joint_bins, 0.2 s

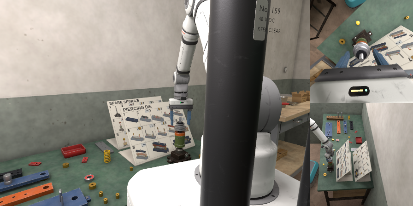R joints 16 38 102 -1 40 1, 582 -152 198, -1 -1 -100, 28 96 -1, 73. Torso joints 602. Base. Camera -225 290 462, 92 -35 -18, -35 -94 0

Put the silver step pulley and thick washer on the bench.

128 133 128 128 122 128 169 128 128 128 128
